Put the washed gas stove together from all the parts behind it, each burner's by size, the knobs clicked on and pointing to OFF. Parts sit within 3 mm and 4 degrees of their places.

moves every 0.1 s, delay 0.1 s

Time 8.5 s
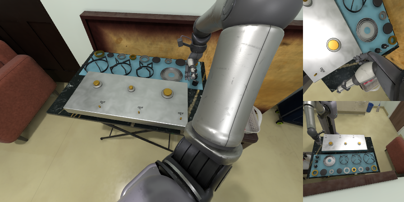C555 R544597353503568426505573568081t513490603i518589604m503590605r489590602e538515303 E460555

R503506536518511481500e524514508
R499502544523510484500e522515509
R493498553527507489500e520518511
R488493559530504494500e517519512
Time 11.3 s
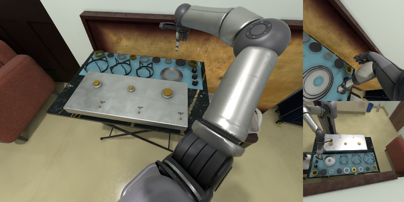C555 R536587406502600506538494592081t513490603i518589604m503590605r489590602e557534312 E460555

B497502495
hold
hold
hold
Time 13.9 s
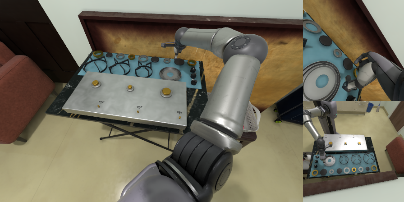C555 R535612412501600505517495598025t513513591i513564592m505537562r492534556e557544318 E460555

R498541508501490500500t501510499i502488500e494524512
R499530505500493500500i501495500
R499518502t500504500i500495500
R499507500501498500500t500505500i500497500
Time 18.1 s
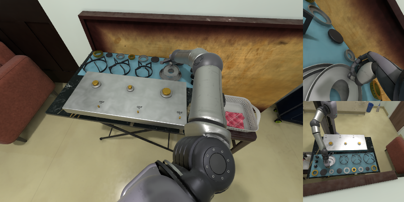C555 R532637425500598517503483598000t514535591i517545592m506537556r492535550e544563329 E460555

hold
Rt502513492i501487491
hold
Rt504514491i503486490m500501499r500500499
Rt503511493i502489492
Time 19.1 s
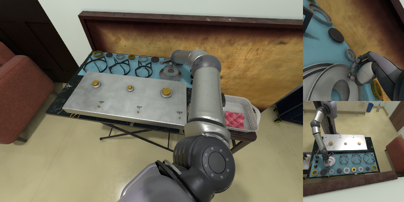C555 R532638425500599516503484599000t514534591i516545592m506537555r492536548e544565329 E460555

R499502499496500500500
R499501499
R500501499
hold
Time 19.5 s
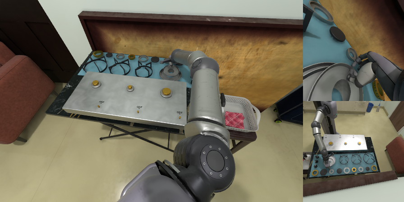C555 R532639425500599512503488599001t514530591i516550592m506537555r492536549e544568329 E460555

hold
hold
Rt501506500i500494499m500500507r500498507
R499500499
hold
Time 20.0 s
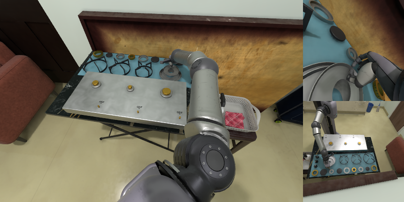C555 R532639425500599512503488599000t514530591i516550592m506536556r492535550e543568329 E460555

Rt500504500i499500500
Rt501506496i501493496r500500499
Rt502513491i503486490m500500498r500500497
Rt504517486i505481485m500500497
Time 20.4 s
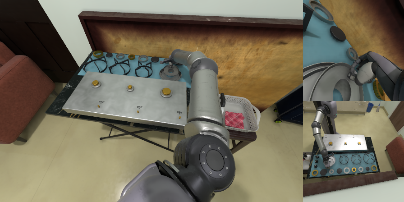C555 R532639426500599512503488599000t514535591i515546592m506537562r492534555e543568329 E460555

R500498498
R500494498t504519486i505480485m500500497r500500498
R500488499r500500498
R500480499m500500497r500500498
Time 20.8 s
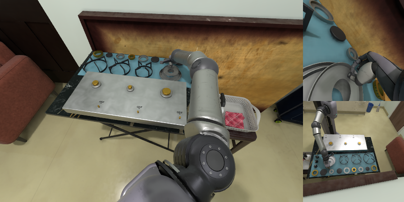C555 R532639425500599512503488599000t514535590i516546592m506537559r492534552e543568329 E460555

R499472498
R496464496m500500497r500500498
R492460492
R481459483498500500500e512470490
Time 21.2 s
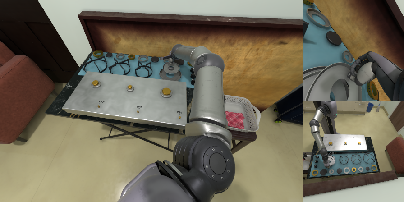C555 R532631425500599512503488599000t514534591i516545592m506537556r492534550e546562328 E460555

R471462474497500500500i505481484m500501498r500501498e512468488
R461468467497500500500e508468488
R456475462497500500500e502469489
R453482460496500500500e496472491
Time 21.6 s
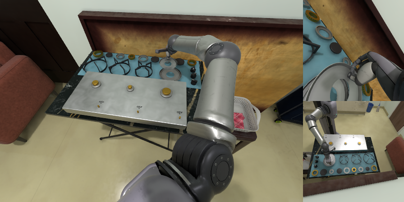C555 R523617417500600509503491600000t514534591i516545592m506538553r492535548e550551324 E460555

R451486458495500500500r500501499e492475492
R451490458495500500500e488478494
R450493458496500500500e484481496
R451496458496500500500
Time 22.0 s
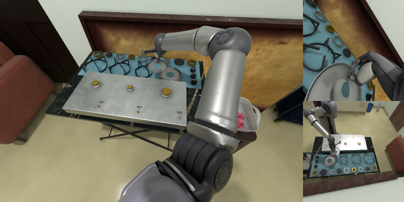C555 R505612403500600504503496600000t514534591i516545592m506538553r492536547e547541321 E460555

R450498458496500500500
R451501458495500500500
R451503459495500500500e473490499
R455505462496500501500e474493500
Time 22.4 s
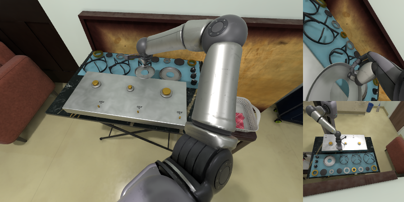C555 R488611388500600500503500600000t514534591i516545592m506538553r492536547e539534320 E460555

R461507467497500501500e476496500
R471508474497500501500e480497500
R480508482e485500501
R489505490e492501501
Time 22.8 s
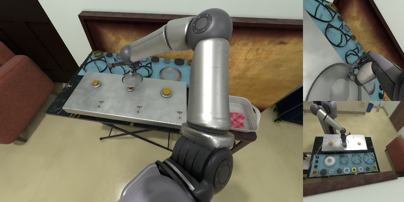C555 R473614375500600496503505600000t514534591i516545592m506538553r492536547e530532320 E460555

hold
hold
hold
hold
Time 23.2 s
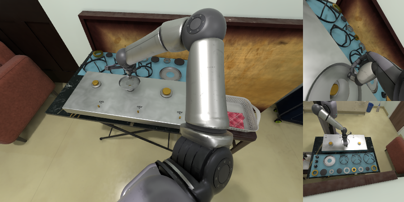C555 R470615373499600494503506600000t514534591i516545592m506538553r492536547e528532320 E460555

hold
hold
R501498500
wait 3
R497502498505500500500
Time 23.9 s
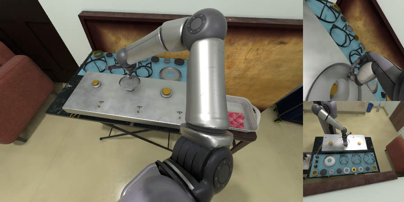C555 R471615373499600494503506600000t514534591i516545592m506538553r492536547e528532320 E460555

R496505497509500500500
R496510497508500500500
R498513498
R500516499
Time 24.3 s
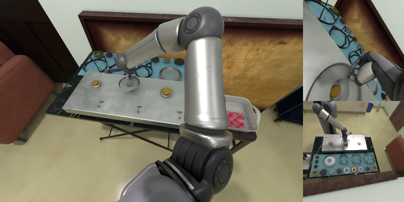C555 R470617373499600502503498600000t514534591i516545592m506538553r492536547e525531319 E460555

R500515499
R500513499
R499511499
R500509499
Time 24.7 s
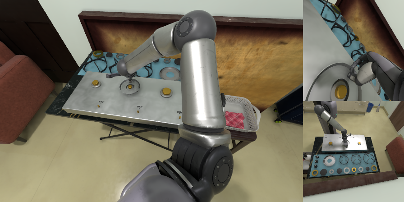C555 R470623373499600503503497600000t514534591i516545592m506538553r492536547e523533320 E460555

R500507499
hold
hold
hold
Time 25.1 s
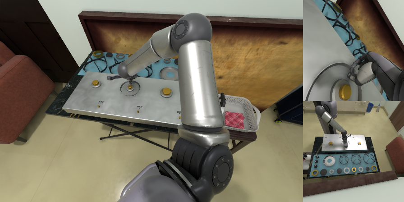C555 R470626373499600503503497600000t514534591i516545592m506538553r492536547e522535321 E460555

Rt502515489i503485488
R500498499t500505497i501494497
Rt500499500i500501500
Rt500498500i499502500
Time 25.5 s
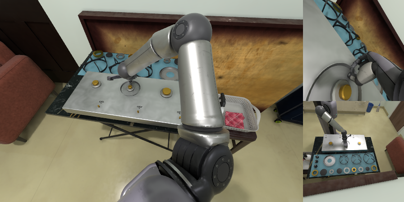C555 R470626373499600503503497600000t514534591i516545592m506538553r492536547e522535321 E460555

Rt500496500i499504500
R499497499t500496500i499504500
R499491499m500500501r500500501
R500484499m500499504r500499504
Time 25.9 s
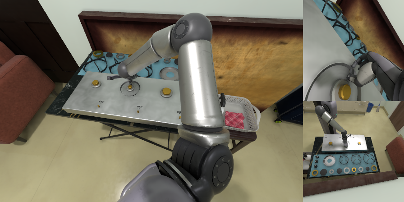C555 R470625373499600503503497600000t514530591i515549592m506538553r492536547e522535321 E460555

R501472499i500501499m500500505e511489494
R504464502i500500499m500500505r500499505e517487492
R518469513m499500505r500499505e524492495
R534482525501500499500m499499504e530500498
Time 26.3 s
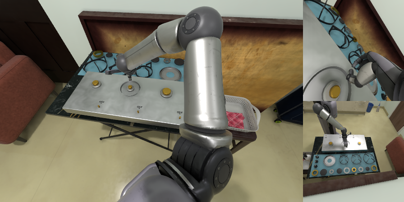C555 R471616374499600503503497600002t514529591i515550592m506537558r492534551e525531319 E460555

R546496534r500499503e532508502
R549505537m500500502e531514504
R549510537501500500500r500500501e527517506
R548513536e524518506
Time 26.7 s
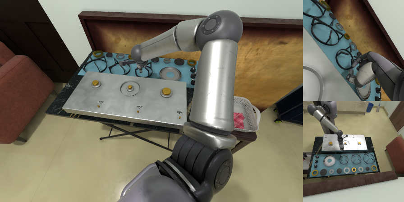C555 R487614386500600503503497600002t514529591i515550592m505536561r492533555e536533319 E460555

R549515536e521520506
R549516536501501499500e518522507
R548517536
R548517536502500499500
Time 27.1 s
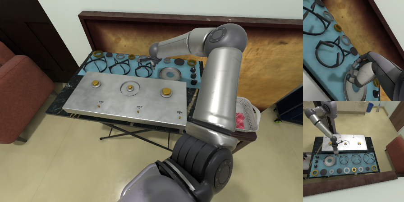C555 R504620400500600504503496600002t514529591i515550592m505537562r492534555e544540322 E460555

R548517535
R547517534
R542516532
R537515528
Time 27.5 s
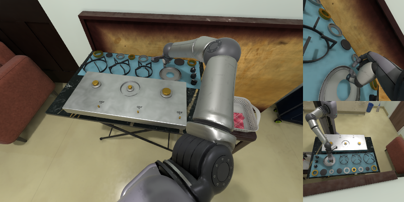C555 R521627413500600505503495600002t514529591i515550592m505537562r492534555e548549325 E460555

R528512521
R521509514
R511505507501500500500
hold
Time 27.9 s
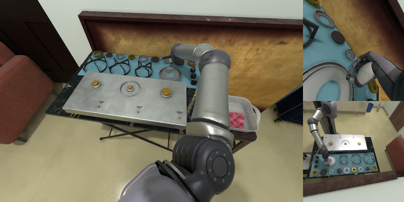C555 R532632420501600505503495600002t514529591i515550592m505537562r492534555e548559327 E460555

R500499500
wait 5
R498499499
hold
hold
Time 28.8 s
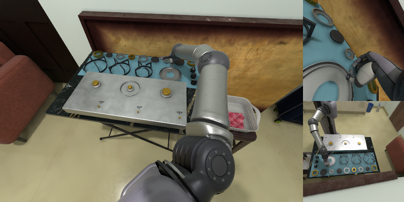C555 R532632421500600506503494600002t514529591i515550592m505537562r492534555e547560327 E460555

hold
R500499498
hold
R500503498502501500500
R501509498506501500500
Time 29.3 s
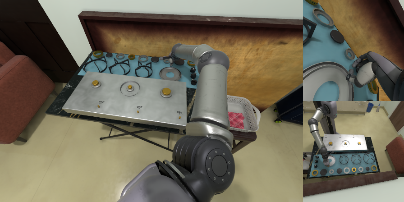C555 R532632421500600506503494600002t514529591i515550592m505537562r492534555e547560327 E460555

R500515498508500500500e496499501
R501518498508500500500e495502502
R500517498505500500500e492504503
R500514498e493505503
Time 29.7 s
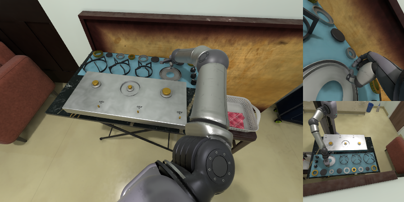C555 R532636421501599514504486599002t514529591i515550592m505537562r492534555e546560328 E460555

R500509498501500500500e495504502
Re499503501
hold
hold
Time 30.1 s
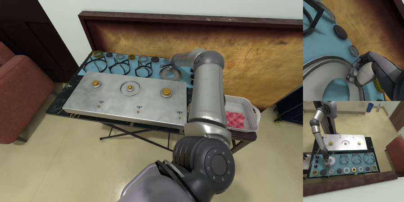C555 R532641421500599516504484599002t514529591i515550592m505537562r492534555e544561328 E460555

hold
Rt500504499i500496500
R499500499t500505499i500495500
hold
R499501499t500503500i500495500
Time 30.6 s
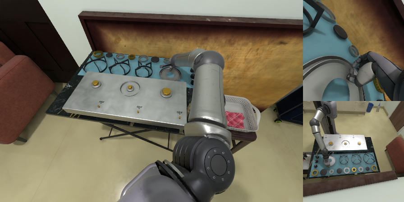C555 R532641421500599516504484599000t514532590i515548592m505537562r492534555e544561328 E460555

Rt500503500i500496500
Rt500499500i500500501
R500500499t501503498i501497498r500500499
R500499499i501496497m500500498r500500498
R500496499t501505498i501495497
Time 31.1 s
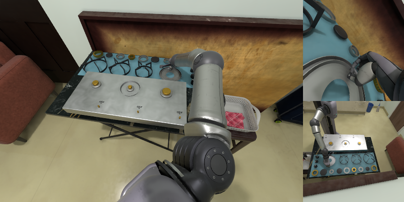C555 R532641421500599516504484599000t514534590i516545592m505537562r492534555e544561329 E460555

R500493499m500500497r500500498
R500490500t501506497i501494497r500500498
R500489502m500500498
R499491506502500500500t501507496i501493496m500500498r500501498
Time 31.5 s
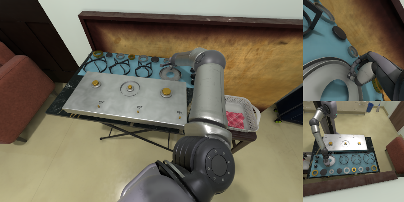C555 R532639421501599516504484599000t515534590i516544592m505537559r492534553e545561328 E460555

R499494509503500500500
R499497509t501509495i501492495
R500499508
R500502504t501510494i501491494m500500499r500500499
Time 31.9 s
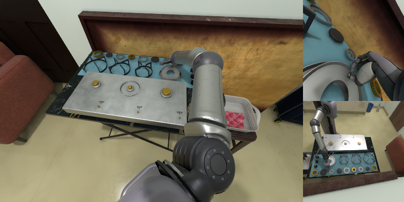C555 R532637424500598518504482598000t515534590i519544592m505537557r492535551e544562329 E460555

R500504501t502510494i498490493m500500498
R500503499t503511494r500501498
Rt505511493i501488492
hold
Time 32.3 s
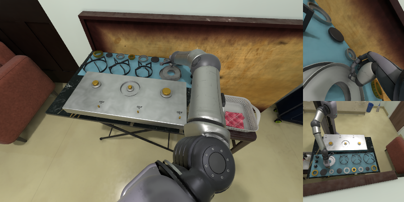C555 R532639425500598518504482598000t512534590i516544592m505537556r492535550e543564329 E460555

Rt506513492i503487491m500501499
hold
Rt504511494i502489493r500500499
R500501499499500500500t502504498i501496498m500499500r500500499
R500502499498500500500t500499500i500501500m500499501r500500501
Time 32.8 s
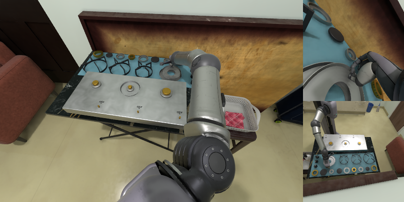C555 R532639425500598518504482598000t512534590i516544592m505538555r492536549e543564329 E460555

R500502499497500500500t499497500i499502500r500500501
R500502499t500496500i499504500
R500502500497500500500t500495500i499505500
R500501500497500500500t500497500i499504500
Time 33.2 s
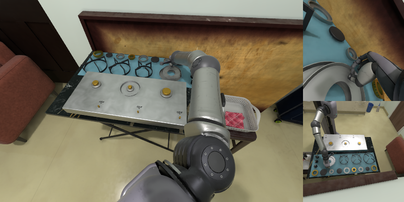C555 R532639425500599516504484599000t512532590i515546592m505537555r492536549e544566329 E460555

Rt501499500m500499502r500499503
Ri500501500m500500503
R499500499m500500503
Rt501499501
